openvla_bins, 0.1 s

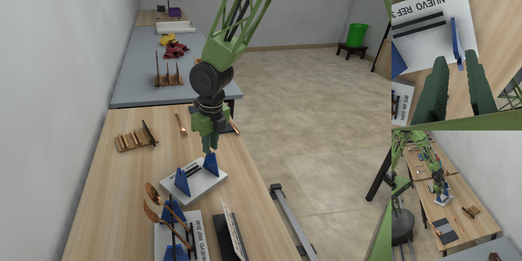R 44 62 786, 1 83 55, 74 -38 55, 22. Base. Camera 582, -1 -84 -55

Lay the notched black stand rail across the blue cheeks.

116 121 137 128 130 129 61 128 128 128
